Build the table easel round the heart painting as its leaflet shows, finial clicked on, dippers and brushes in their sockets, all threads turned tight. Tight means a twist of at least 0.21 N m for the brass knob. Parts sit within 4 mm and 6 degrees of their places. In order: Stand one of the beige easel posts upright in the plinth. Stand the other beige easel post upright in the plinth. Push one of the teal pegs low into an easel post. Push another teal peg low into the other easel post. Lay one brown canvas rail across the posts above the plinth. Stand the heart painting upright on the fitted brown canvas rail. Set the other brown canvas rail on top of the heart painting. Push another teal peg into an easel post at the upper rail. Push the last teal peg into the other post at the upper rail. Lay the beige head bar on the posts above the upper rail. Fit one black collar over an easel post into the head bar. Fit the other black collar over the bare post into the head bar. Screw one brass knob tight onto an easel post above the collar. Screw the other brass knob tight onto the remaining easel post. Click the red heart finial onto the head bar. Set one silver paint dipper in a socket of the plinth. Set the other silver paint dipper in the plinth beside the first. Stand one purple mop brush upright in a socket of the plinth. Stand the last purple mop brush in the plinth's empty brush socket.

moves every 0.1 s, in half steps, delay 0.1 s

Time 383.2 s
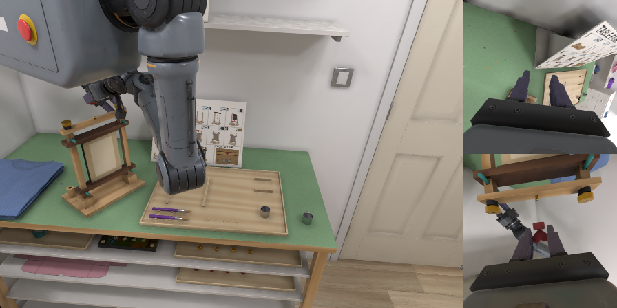C532 R392600485431550552441503419030e477599388 L387645558556581518583446485042e307545500

R500520500
hold
R500500500
hold
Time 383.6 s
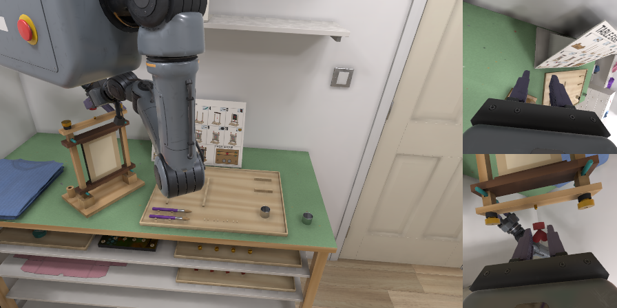C532 R392604486431550553439500420030e477599386 L387645558556581518583446485042e307545500

hold
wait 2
R500514500497498500500
R500530500
R500532500498498499500
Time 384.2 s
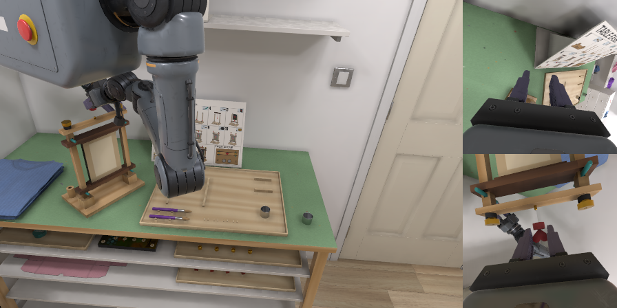C532 R392605485431550552440500420030e478599386 L387645558556581518583446485042e307545500

R498528499498496499500
R500520500
R502514501
R500510500
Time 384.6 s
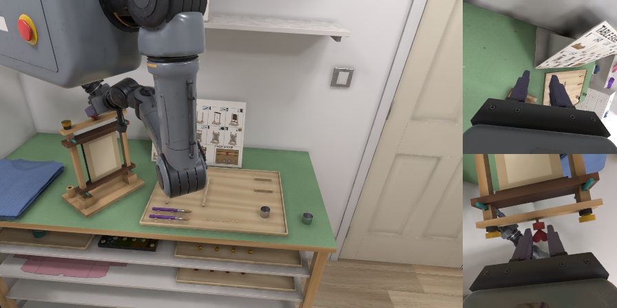C532 R392611485430551550442499419030e479599386 L387645558556581518583446485042e307545500

hold
hold
hold
R498506499
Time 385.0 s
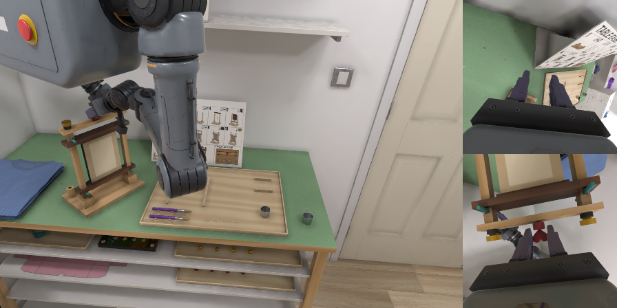C532 R392612485430551550442499419030e479599386 L387645558556581518583446485042e307545500

R497512500
R496516502
R497520500
R498520499
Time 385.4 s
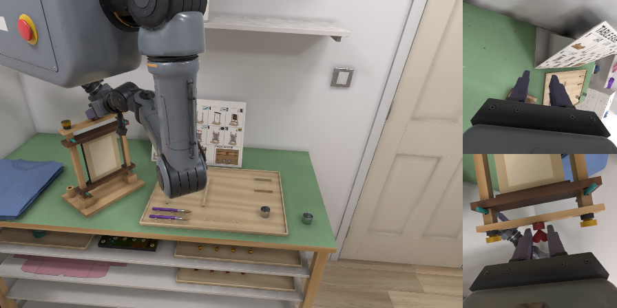C532 R391613486429549551442499419030e479599386 L387645558556581518583446485042e307545500

hold
R500518497
hold
hold
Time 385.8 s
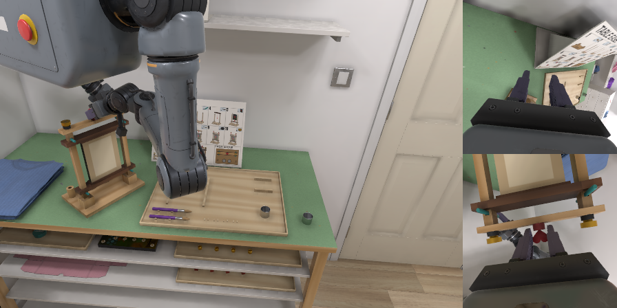C532 R391614486429549551442499419031e479599386 L387645558556581518583446485042e307545500

R503512497
R503508497
R503502497
R503498497
R501496498
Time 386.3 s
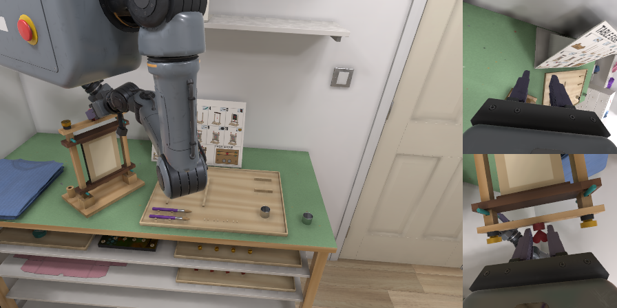C532 R392614486430550550442499419031e479599386 L387645558556581518583446485042e307545500

hold
hold
R498498499
R498500499500500500516
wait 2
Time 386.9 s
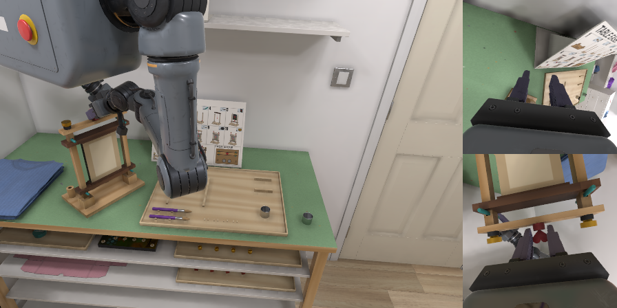C532 R392614485430551550441499419031e479599386 L387645558556581518583446485042e307545500

hold
hold
hold
hold
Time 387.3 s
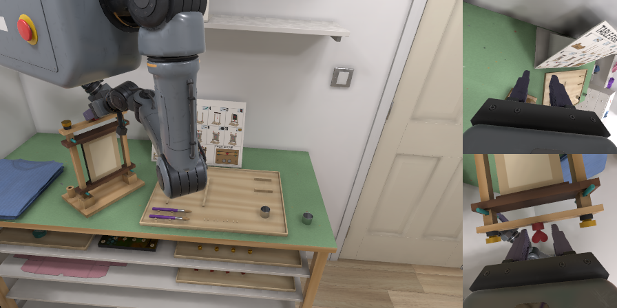C532 R392613485430551550442499419047e479599386 L387645558556581518583446485042e307545500

hold
hold
R509494495
R519488487
R529482477
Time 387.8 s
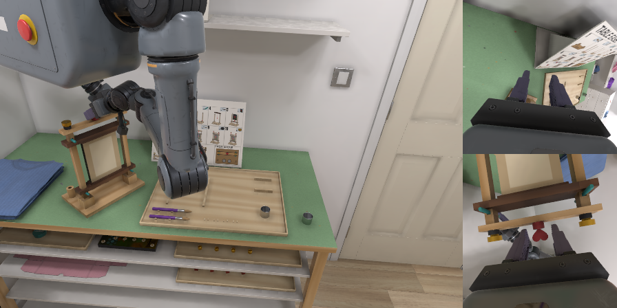C532 R393612485430551550442499419047e479599386 L387645558556581518583446485042e307545500

R535476474
R529478477
R520484485
R511492493
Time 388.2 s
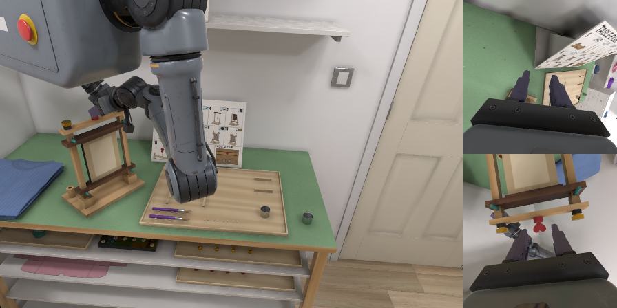C532 R400608479430551550441499419047e484598381 L387645558556581518583446485042e307545500

hold
hold
B500499500
B502494500
B506485499
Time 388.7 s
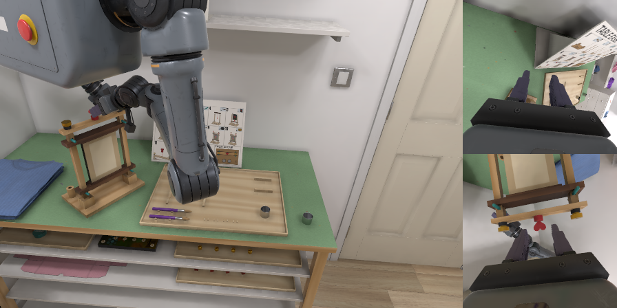C532 R401607479430551550442499419047e486598381 L388645557556581518583446485042e307545500

B510475498
B513465497
B516457497
B519450497
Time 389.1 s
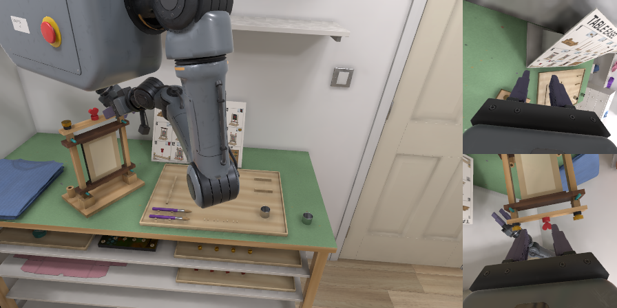C532 R414607476430551550441499419047e496598378 L402645555556581517583446484042e318545498

B521445496
B522441496
B522440496
B522440496
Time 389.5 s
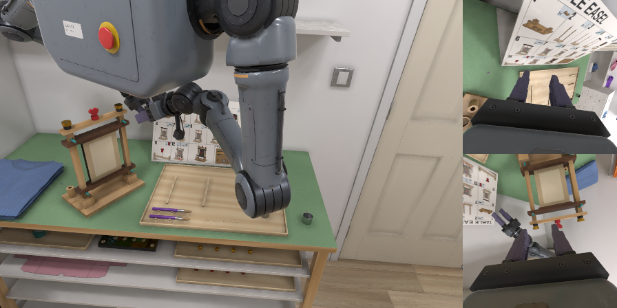C532 R442607471431551551440499420047e521598372 L430645550556581517583446483042e344545494

B522442496
B520446496
B518451496
B516458497
